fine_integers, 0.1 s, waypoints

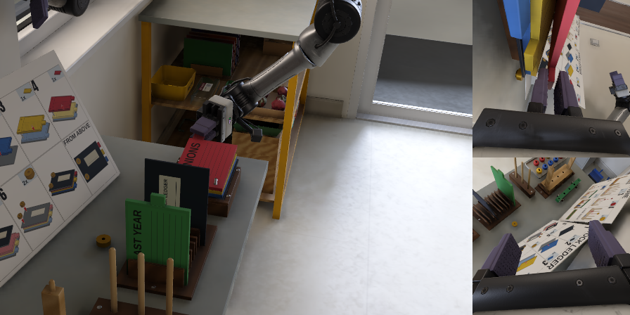R 434 -201 417, 71 42 -57, 68 -61 40, 94. L 152 71 73, 93 -34 -10, 11 0 99, 13. Base. Camera 1425 349 794, -85 -13 -51, -19 98 7
43432,-20066,41692,-24075,-13787,-14534,9400,15176,7135,7322,14194,10327,8813,1281,0,0,0

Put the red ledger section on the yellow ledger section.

43456,-20065,41707,-24106,-13768,-14437,9400,14676,7141,7222,14140,10236,8905,2981,-13,0,0
